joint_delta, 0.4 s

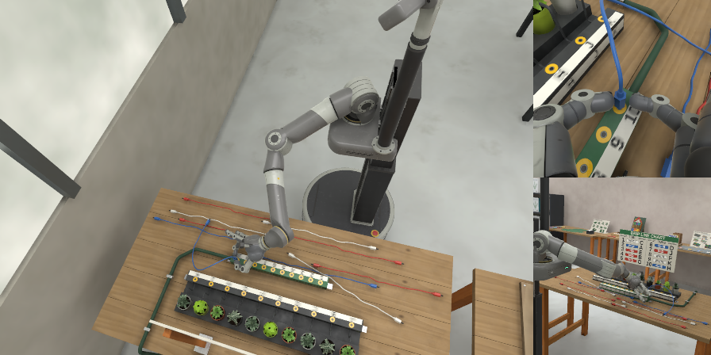R joints -26 109 79 79 46 -92 36, 486 657 60, 73 33 -60, 41 -91 0, 18, tips 0 -22 158, 30 121 160, 0 19 161, -30 125 157. Torso joints 900. Base. Camera 109 1033 1547, 19 -47 -86, -97 -23 -9

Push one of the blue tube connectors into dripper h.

R474498541453582474484482t500505499i500504496m500491499r500499500 B500500500
